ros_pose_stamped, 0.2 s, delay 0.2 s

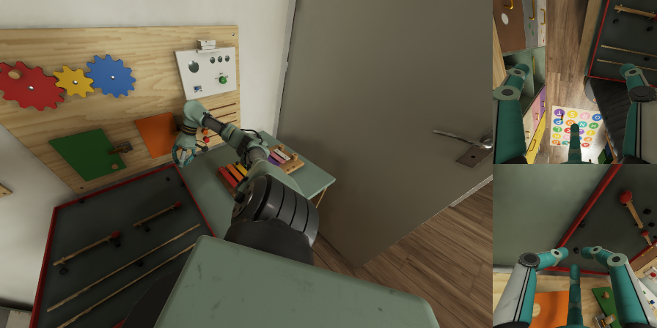R 476 -544 101, 27 34 -90, 50 75 44, 24, tips 0 -21 146, 17 10 147, -17 10 146. L 577 117 291, 0 0 -100, 0 -100 0, 142, tips 0 82 147, 71 -41 147, -71 -41 147. Base. Head -75 41. Camera 48 -84 592, 20 -72 -66, -96 -27 0
right_pose: {position: {x: 0.4764, y: -0.5436, z: 0.1015}, orientation: {x: 0.286, y: 0.931, z: 0.210, w: 0.081}}
right_gripper: {position: 0.0242}
right_thumb: {thumb_x: 0.0000, thumb_y: -0.0205, thumb_z: 0.1464}
right_index: {index_x: 0.0171, index_y: 0.0097, index_z: 0.1465}
right_middle: {middle_x: -0.0174, middle_y: 0.0102, middle_z: 0.1464}
left_pose: {position: {x: 0.5775, y: 0.1167, z: 0.2908}, orientation: {x: -1.000, y: 0.000, z: 0.001, w: 0.001}}
left_gripper: {position: 0.1421}
left_thumb: {thumb_x: 0.0000, thumb_y: 0.0820, thumb_z: 0.1466}
left_index: {index_x: 0.0711, index_y: -0.0410, index_z: 0.1465}
left_middle: {middle_x: -0.0711, middle_y: -0.0410, middle_z: 0.1465}
base: {forward: 0.0000, left: 0.0000, turn_left: 0.000}
head: {pan: -1.301, tilt: 0.723}

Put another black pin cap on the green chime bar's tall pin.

right_pose: {position: {x: 0.5341, y: -0.5143, z: 0.1007}, orientation: {x: 0.328, y: 0.943, z: 0.050, w: 0.021}}
right_thumb: {thumb_x: 0.0000, thumb_y: -0.0206, thumb_z: 0.1464}
right_index: {index_x: 0.0175, index_y: 0.0098, index_z: 0.1465}
right_middle: {middle_x: -0.0177, middle_y: 0.0108, middle_z: 0.1464}
left_pose: {position: {x: 0.5777, y: 0.1170, z: 0.2906}, orientation: {x: -1.000, y: 0.000, z: 0.001, w: 0.001}}
base: {forward: 0.0001, left: 0.0001, turn_left: 0.000}
head: {pan: -1.299, tilt: 0.724}
